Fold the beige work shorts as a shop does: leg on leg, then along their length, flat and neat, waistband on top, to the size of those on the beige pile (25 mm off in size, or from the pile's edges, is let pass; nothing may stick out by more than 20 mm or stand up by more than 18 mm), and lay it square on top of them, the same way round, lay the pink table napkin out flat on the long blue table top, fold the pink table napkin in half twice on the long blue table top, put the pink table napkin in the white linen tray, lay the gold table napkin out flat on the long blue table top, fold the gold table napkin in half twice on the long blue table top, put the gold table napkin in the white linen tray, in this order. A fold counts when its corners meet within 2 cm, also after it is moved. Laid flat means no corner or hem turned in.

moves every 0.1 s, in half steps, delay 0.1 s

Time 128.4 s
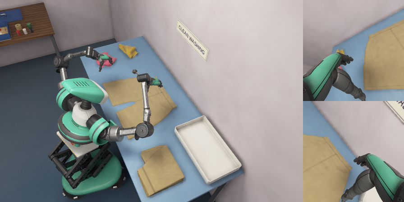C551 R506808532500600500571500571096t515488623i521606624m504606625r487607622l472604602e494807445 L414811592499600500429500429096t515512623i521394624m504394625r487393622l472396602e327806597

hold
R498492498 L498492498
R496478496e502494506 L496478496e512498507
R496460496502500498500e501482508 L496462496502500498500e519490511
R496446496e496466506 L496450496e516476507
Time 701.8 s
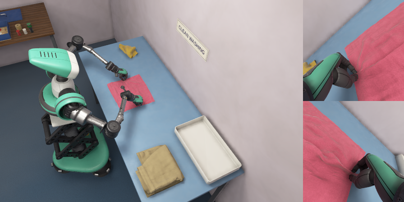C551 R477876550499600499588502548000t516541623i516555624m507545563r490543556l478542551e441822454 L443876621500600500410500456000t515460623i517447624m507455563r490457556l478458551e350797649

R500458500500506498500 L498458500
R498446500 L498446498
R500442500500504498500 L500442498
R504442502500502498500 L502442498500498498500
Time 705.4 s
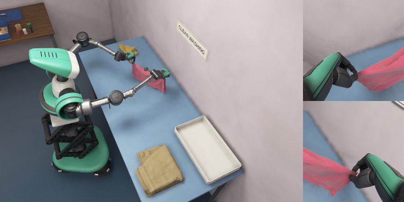C551 R530830583515597521556474579000t516542623i516556624m507545563r490543556l478542551e444800503 L466830628516596523444527421000t515460623i517447625m507455563r490457556l478458551e368780638

hold
hold
hold
hold
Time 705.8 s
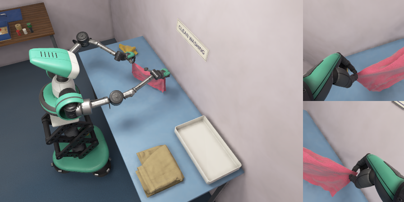C551 R530830583515597521556474579000t516542623i516556624m507545563r490543556l478542551e444801503 L466829628515596522444527421000t515459623i517446625m507455563r490457556l478458551e368780638

hold
hold
L498498500
hold
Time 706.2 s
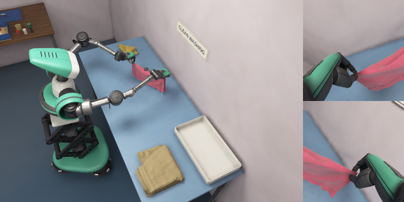C551 R530830583515597521556474579000t516542623i516556624m507545563r490543556l478542551e444801503 L466829628515596522444527421000t515459623i517447625m507455563r490457556l478458551e368780638

hold
hold
hold
hold
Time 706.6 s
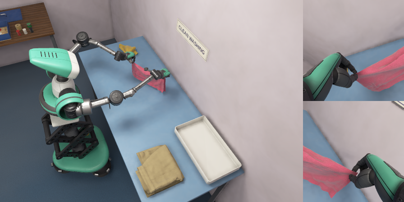C551 R530830583515597521556474579000t516542623i516556624m507545563r490543556l478542551e444801503 L465829628515596522444527421000t515459623i517446625m507455563r490457556l478458551e368780638

hold
hold
hold
hold
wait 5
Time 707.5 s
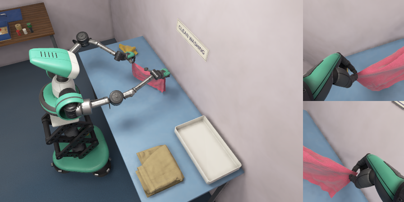C551 R530830583515597521556474579000t516542623i516556624m507545563r490543556l478542551e444801503 L465829628515596522444527421000t515459623i517446625m507455563r490457556l478458551e368780638

hold
hold
hold
hold
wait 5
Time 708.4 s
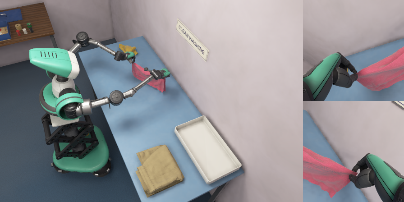C551 R530830583515597521556474579000t516542623i516556624m507545563r490543556l478542551e444801503 L465829628515596522444527421000t515459623i517446625m507455563r490457556l478458551e368780638

hold
hold
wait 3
R498502498 L498504496
R496508494 L495512492498500500500
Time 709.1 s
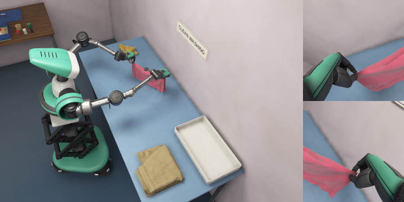C551 R530830583515597521556474579000t516542623i516556624m507545563r490543556l478542551e444801503 L465829628515596522444527421000t515459623i517446625m507455563r490457556l478458551e368780638

R491516487 L491520485
R489520481 L489522479498498502500
R484524475 L484526475496498502500e506504498
R480528473498498502500 L482530471496500502500e502504500
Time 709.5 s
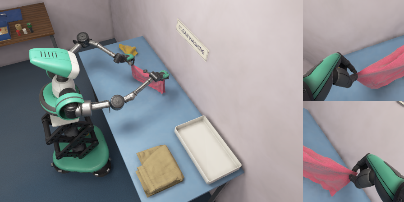C551 R528834580515597521556474579000t516542623i516556624m507545563r490543556l478542551e446805497 L464834625514597521445526421000t515459623i517446625m507455563r490457556l478458551e369782638

R478530471496498504500 L480530471496500502500e502504500
R478528471496500504500 L480528469496500502500
R480528469496500502500 L478528469496500502500
R480528467496500502500 L478528467496500504500
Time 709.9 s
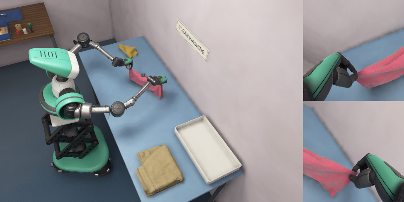C551 R524840574513597519556477580000t516541623i516556624m507545563r490543556l478542551e447810486 L459840619513597518444523420000t515459623i517446625m507455563r490457556l478458551e369783638

R478528467496500502500 L478526469496500504500
R478528469496500504500 L478526469496500502500
R478528469496498504500 L478528469496500502500
R478528469496498502500e497508460 L480528469496500502500
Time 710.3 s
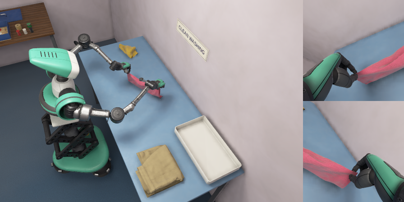C551 R519846567511598516556480580000t516541623i516556624m507545563r490543556l478542551e447814477 L455846612511598516444519419000t515459623i517446625m507455563r490457556l478458551e370785638

R478530469496500502500 L480528469494500504500e508502495
R480528469496500504500 L478530469
R480528469496500504500 L478528469496500502500
R478528469496500504500 L478528469496500502500
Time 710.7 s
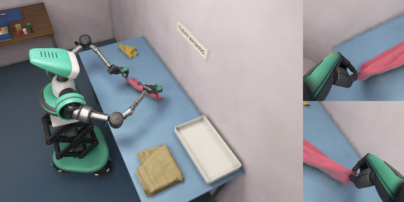C551 R515852560509599514556483581000t516541623i516556624m507545563r490543556l478542551e446817469 L450852606509599513444516419000t515459623i517446625m507455563r490457556l478458551e372786637

R478530469496500502500 L478528467496500502500
R478528469496500502500 L480528469496500504500
R478528469494500504500 L478528469494500504500
R478528469 L478528467
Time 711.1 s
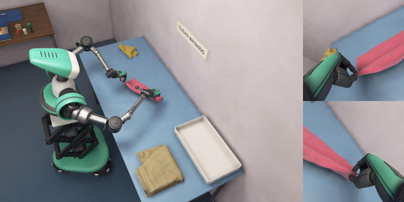C551 R510859554508599511557487581000t516541623i516556624m507545563r490543556l478542551e444819462 L445859599507599510443512419000t515459623i517446625m507455563r490457556l478458551e374789636

R478528469496500504500 L478528467496500502500
R478526469496500504500 L478528467496500504500
R478526467494498504500 L478524469494500504500e511508491
R478524467 L478524467e511506491
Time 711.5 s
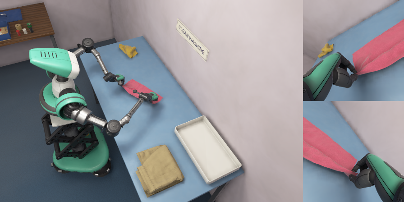C551 R505865547505600508557491581000t516541623i516556624m507545563r490543556l478542551e442820455 L441865592505600507443508418000t515459623i517446625m507455563r490457556l478458551e376793635

R476522465496500502500 L478522465496500502500e512510493
R476518465494500504500 L476520464494500504500e511512491
R476520464494500504500 L474518464494500504500
R476514465496500504500 L476514464494500502500
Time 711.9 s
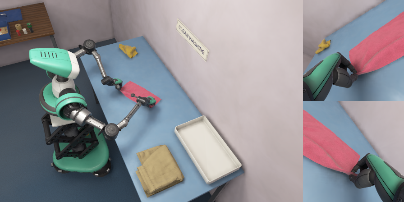C551 R500869540503600504557495582000t516541623i516556624m507545563r490543556l478542551e439821449 L436869585502600503443504418000t515459623i517446625m507455563r490457556l478458551e379795633

R476514467496500504500 L476514467496500502500
R480508471496500502500 L480508471496500504500
R484504477496500502500 L484504477
R489502485 L489504485498500502500
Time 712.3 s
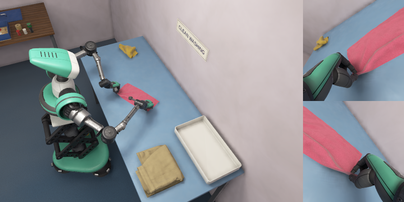C551 R496872533501600502557498582000t516541623i516556624m507545563r490543556l478542551e436820443 L431871578500600501443501418000t515459623i517446625m507455563r490457556l478458551e381797630

R493502492498500502500 L493502492i506532481
hold
hold
hold
R502492504 L502494504
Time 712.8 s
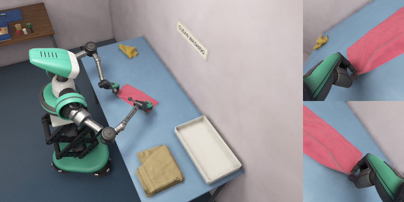C551 R494872532500600500557500582000t516541623i516555624m507545563r490543556l478542551e435820441 L430872577500600500443500418000t515459623i517446625m507455563r490457556l478458551e382798630

R504484506 L505486508
R507472510 L507474510
R507464512 L507466514500500498500e489476511
R507456514500500498500e511484509 L507456514
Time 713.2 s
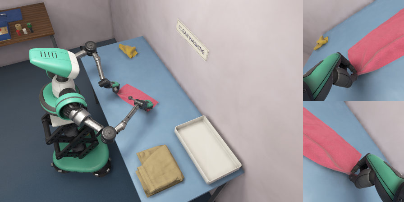C551 R495870532500600500557500582000t516541623i516555624m507545563r490543556l478542551e436819442 L431870578500600500443500418000t515459623i517446625m507455563r490457556l478458551e381797631

R507452512e511480509 L507452514
R505446510 L505448510
R502448506 L502448506
R502446504496500502500 L500448502498500502500
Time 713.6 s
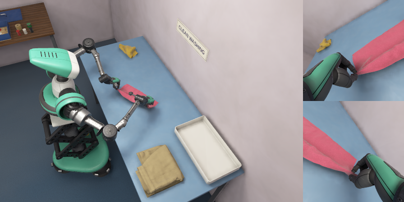C551 R497860535501600500557499582000t516541623i516555624m507545563r490543556l478542551e438816444 L432859581501600500443500418000t515459623i517446625m507455563r490457556l478458551e378791633

R500446502494498504500 L500446500494500504500
R498446500492498505500 L498446498492498505500
R498446498490498505500 L496448496492498505500
R498446496490498507500 L493448492492498507500e490474503
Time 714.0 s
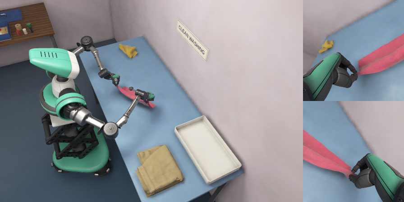C551 R497849536498600497557503582000t516541623i516555624m507545563r490543556l478542551e440812446 L432849581498600497443496418000t515459623i517446625m507455563r490457556l478458551e375787634

R496448494490498507500 L491448491490498507500
R493450492490498507500 L491448487490498507500
R493452490488498507500 L489452483488498507500
R493460484487496509500 L486460473487498509500e500478494
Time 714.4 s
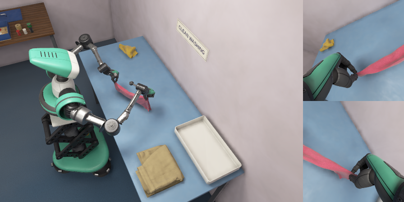C551 R496838534494599490555512582000t516541623i516555624m507545563r490543556l478542551e443808450 L430838578494599490445489417000t515459623i517446625m507455563r490457556l478458551e374783634

R492470476487496509500e505492510 L486470465487496509500e503468486
R492480466489496509500e502480498 L487480457489496509500e513474481
R495486458488496507500 L491486450488496507500e519488479
R497490454490496505500 L491492448490496507500e523492476
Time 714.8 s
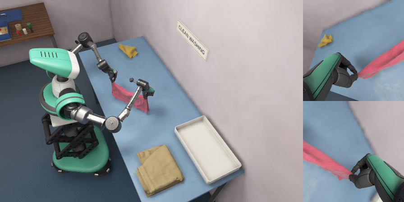C551 R494831529488598481552522582000t516541623i516555624m507545563r490543556l478542551e444805452 L427831571489598481448478418000t515459623i517446625m507455563r490457556l478458551e375778632

R497492456492498505500 L493494448492498507500e525496476
R497494456492498505500 L493494448492498505500
R497496456492498505500 L493496448492498505500
R497496458494498504500 L495496454492498503500
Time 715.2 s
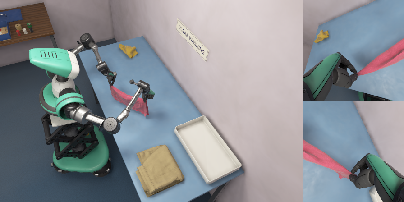C551 R493829521486596476550528582000t516541623i516555624m507545563r490543556l478542551e442802448 L426830561485596476450472418000t515459623i517446625m507455563r490457556l478458551e380777626

R498498464494498504500 L495498460494498502500
R496500472 L496500470496498502500
R497500482496498502500 L497500478
R499498490 L497498490498500500500
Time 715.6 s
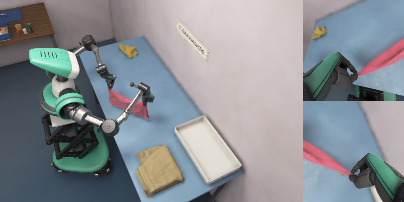C551 R493829512483594471548533581000t516541623i516555624m507545563r490543556l478542551e441802445 L425829551484594471453467418000t515459623i517446625m507455563r490457556l478458551e384777622

R500498498
hold
L500500500
hold
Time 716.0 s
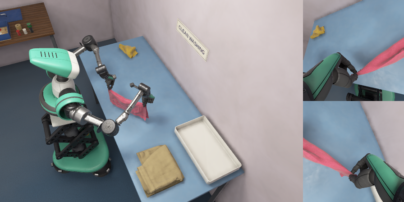C551 R493829510483594470547535581000t516541623i516555624m507545563r490543556l478542551e440802444 L424829550484594470453466419000t515459623i517446625m507455563r490457556l478458551e385777621

hold
hold
hold
hold
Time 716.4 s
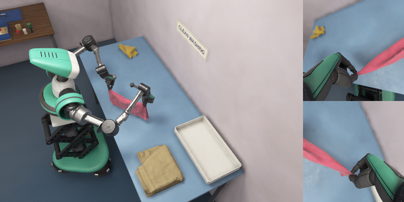C551 R493829510483594470547535581000t516541623i516555624m507545563r490543556l478542551e441802444 L424829550484594470453466419000t515459623i517446625m507455563r490457556l478458551e385777621

hold
hold
hold
hold
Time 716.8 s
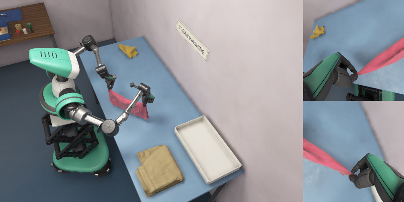C551 R493829511483594470547535581000t516541623i516555624m507545563r490543556l478542551e441802444 L424829550484594470453466419000t515459623i517446625m507455563r490457556l478458551e385777621

hold
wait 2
R500506502502500498500 L500506502
R502512506504500498500 L502512504502500500500
R507520510504500498500 L507520512504500500500
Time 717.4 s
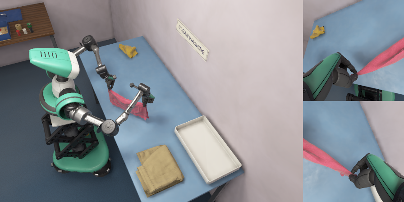C551 R493830511484594471547533582000t516541623i516555624m507545563r490543556l478542551e440802444 L424830550484594470453466419000t515459623i517446625m507455563r490457556l478458551e385777621

R511526515506500498500 L509524517506500500500
R514532523506500498500 L514530523506500498500
R514532527508500495500 L516532525508500495500
R516532529508500495500 L516534529508500495500
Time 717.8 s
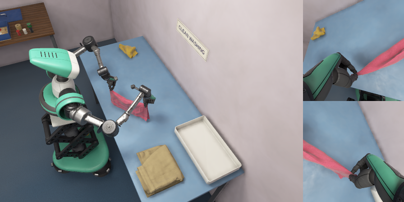C551 R495836515485596474548530583000t516541623i516555624m507545563r490543556l478542551e441804445 L427836554484595474452470418000t515459623i517446625m507455563r490457556l478458551e385779622

R516530529510502495500 L516532531508500495500
R518530531508500495500 L516530533508500495500e493500508
R518530531508500495500 L518528533508500495500e494500506
R518530533508500495500 L518528531508500495500
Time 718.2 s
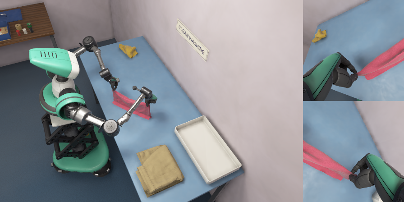C551 R499841520488597480549524584000t516541623i516555624m507545563r490543556l478542551e442807447 L430842560487597479451475416000t515459623i517446625m507455563r490457556l478458551e384781624

R518530531508500495500 L518530531508498495500
R518528531508500493500 L518528533508498493500
R516530531508500493500 L516530533508500495500
R516530531508500495500 L516532529508500495500
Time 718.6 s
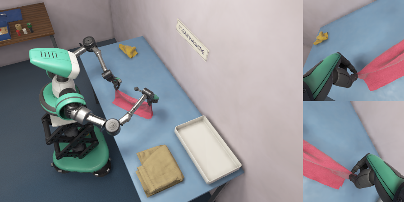C551 R503849528492599485550517585000t516541623i516555624m507545563r490543556l478542551e443811451 L435849568491598485451482415000t515459623i517446625m507455563r490457556l478458551e383782625

R518530531508500495500 L516532529508500495500
R518530531508500495500 L518530531508500495500
R518530531508500493500 L518530533508500495500
R516530531510500493500 L516530531510500493500
